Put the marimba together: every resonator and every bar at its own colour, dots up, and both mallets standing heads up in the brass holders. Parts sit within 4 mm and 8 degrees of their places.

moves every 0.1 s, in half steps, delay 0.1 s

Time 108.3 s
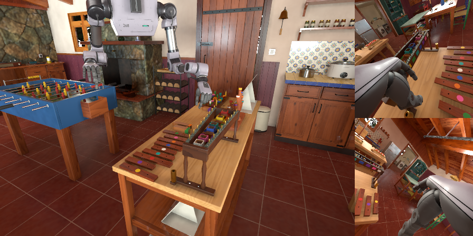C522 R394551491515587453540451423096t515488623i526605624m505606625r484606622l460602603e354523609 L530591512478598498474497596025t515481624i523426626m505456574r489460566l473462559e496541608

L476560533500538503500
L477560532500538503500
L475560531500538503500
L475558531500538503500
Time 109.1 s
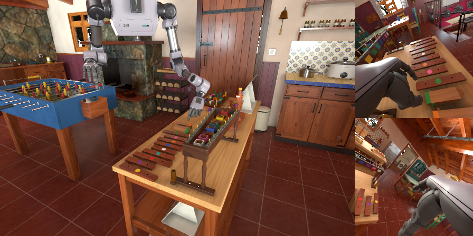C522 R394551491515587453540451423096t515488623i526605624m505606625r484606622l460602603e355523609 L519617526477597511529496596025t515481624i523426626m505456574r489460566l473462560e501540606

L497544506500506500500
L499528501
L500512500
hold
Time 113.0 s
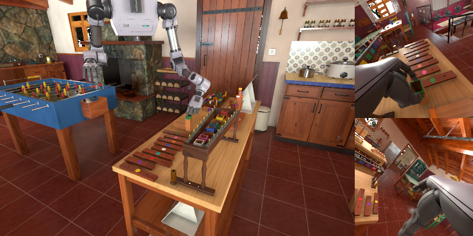C522 R394551491515587453540451423096t515488623i526605624m505606625r484606622l460602603e354523609 L519612528477597512533496594018t515477624i522432625m505456568r489459561l473461555e501540610

L501486499500498500500t501494499i500506499m500500499r500500499
L502470496500496500500t501493499i500507499m500500498r500499498l500499499
L508450488501486499500l500499498
L514434477501476499500t501493499m500499498r500499498
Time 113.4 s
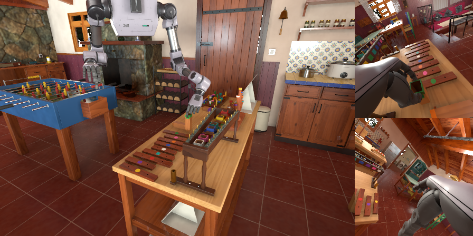C522 R394551491515587453540451423096t515488623i526605624m505606625r484606622l460602603e354523609 L519608527477597511530496595016t515476624i522433625m505456567r488459559l473461554e501540612

L517428468500468500500t501492499i500507499
L518428467500464500500l500500499
L519428464499464499500
L519428464499464499500
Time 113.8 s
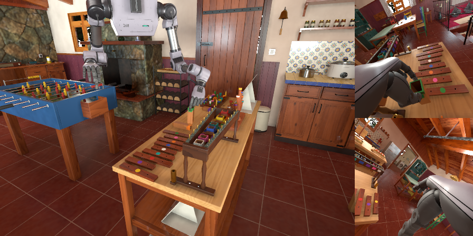C522 R394551491515587453540451423096t515488623i526605624m505606625r484606622l460602603e354523609 L523592521476597506506496600016t514475625i522433626m505455565r488458558l472461553e500540613

L519428464501462499500
L519428464501462499500
L519428461500462497500
L520428460499462499500
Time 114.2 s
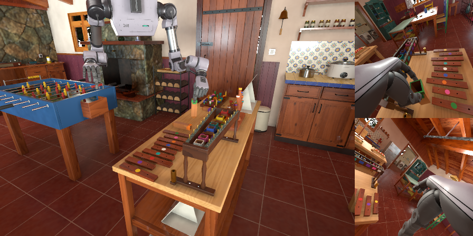C522 R394551491515587453540451423096t515488623i526605624m505606625r484606622l460602603e355523609 L527576512476597499478496598017t514476625i522432626m505455565r488458558l472461552e496541606

L520434460500462500500
L522438458501462499500
L522446453500462497500
L524452449500462497500
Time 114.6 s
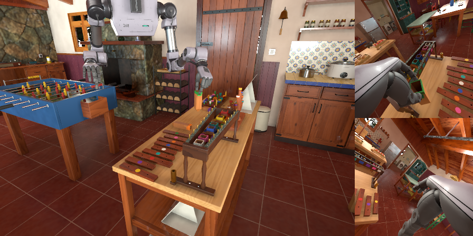C522 R394551491515587452540451423096t515488623i526605624m505606625r484606622l460602603e355523609 L531562503478597492452496587017t514476625i522432626m505455565r488458558l472461552e492541593

L526460446501462499500
L529468443500464497500
L531478439500464497500
L534486434500462497500
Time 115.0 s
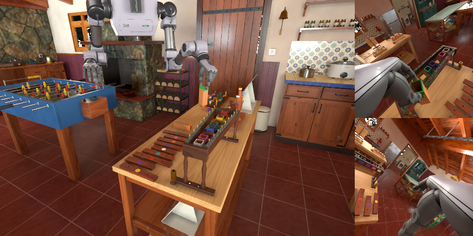C522 R394551491515587452540451423096t515488623i526605624m505606625r484606622l460602603e355523609 L538554492482597486429497571017t514476625i522432626m505455565r488458558l472461552e489537577

L536492429500462497500
L534498431500464497500
L531504433500466497500
L530510438500468497500
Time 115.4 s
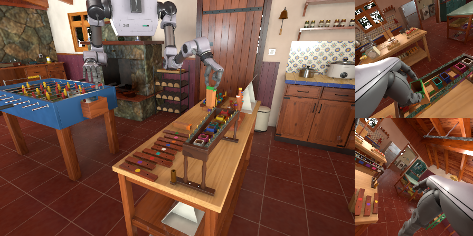C522 R394551491515587452540451423096t515488623i526605624m505606625r484606622l460602603e355523609 L545553477487598482413497549017t514476625i522432626m505455565r488458558l472461552e491531562

L526518446500474497500
L522524458501480499500
L512528475501488499500
L505524490
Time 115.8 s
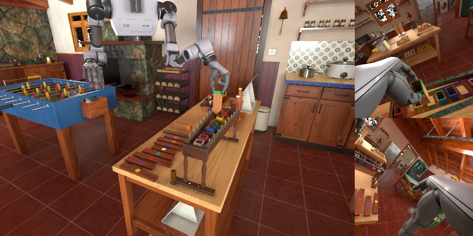C522 R394551491515587452540451423096t515488623i526605624m505606625r484606622l460602603e355523609 L551557466491598481405498532017t514476625i522432626m505455565r488458558l472461552e493525554

L500516500
hold
hold
hold
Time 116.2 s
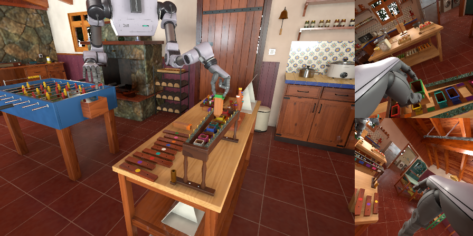C522 R394551491515587453540451423096t515488623i526605624m505606625r484606622l460602603e354523609 L551559466492598481405498532017t514476625i522432626m505455565r488458558l472461552e493526554

L500512500497498500500
L500526500
L499542501496496501500
L499550501494496500500
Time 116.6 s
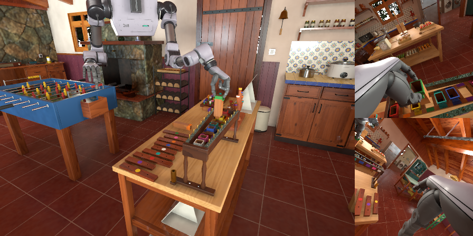C522 R394551491515587453540451423096t515488623i526605624m505606625r484606622l460602603e354523609 L551563466492598480405499531017t514476625i522432626m505455565r488458558l472461552e493526555

L500558503
L500560500
L501560499
L500562500
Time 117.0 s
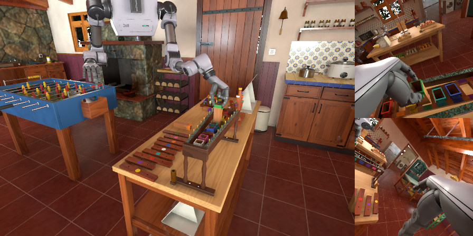C522 R394551491515587453540451423096t515488623i526605624m505606625r484606622l460602603e354523609 L550575466492597478404499529017t514476625i522432626m505455565r488458558l472461552e494527557

L501560501
L500558500
L500548500t502492498i499508498m500500499r500500499
L500538500
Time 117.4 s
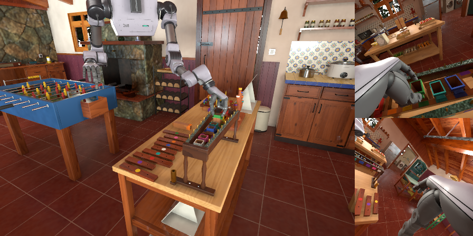C522 R394551491515587453540451423096t515488623i526605624m505606625r484606622l460602603e354523609 L550589466492597478404499529017t514476625i522432626m505455565r488458558l472461552e495527556

L500524500
L500514500
L500508500
hold
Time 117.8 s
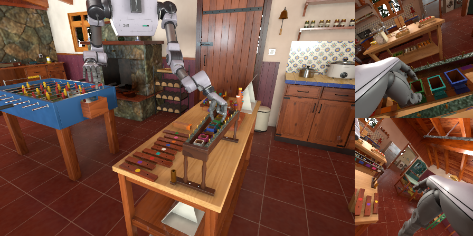C522 R394551491515587453540451423096t515488623i526605624m505606625r484606622l460602603e354523609 L550593466492597477404499529017t515476624i522432626m505455564r488458557l472461552e496526555

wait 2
Lt501496499i500504499
Lt499500500i500501500
Lt500501500i500499500
hold
Lt500501500i500499500
Lt500501500i500499500
Lt500505500i500495500m500500501
Lm500501505r500501504l500501503
Lt501502500m500501507r500502506l500501505
